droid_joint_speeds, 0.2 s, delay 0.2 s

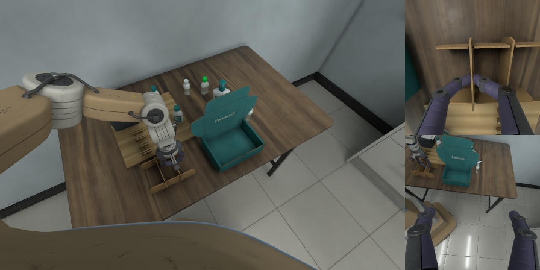R joints 44 130 -60 140 -20 21 168, 271 -391 413, 52 44 -73, 69 -72 6, 126, tips 0 -74 146, 0 74 147. L joints 65 19 -106 77 -59 -18 94, 357 181 56, 2 -3 -100, -63 78 -4, 0, tips 0 6 145, 0 -6 145. Torso joints 635. Base. Head 12 57. Camera 82 12 731, 53 11 -84, 20 -98 0

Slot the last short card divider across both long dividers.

[0.00, -0.01, -0.02, 0.00, 0.00, -0.01, -0.01, 0.00, 0.000, 0.000, 0.000, 0.000, 0.000, 0.000, -0.05, -0.03, -0.02, -0.12, 0.07, 0.02, -0.07, 1.00, 0.000, 0.000, 0.000, 0.000, 0.000, 0.000, 0.004, 0.000, 0.000, 0.00, 0.00, 0.00]
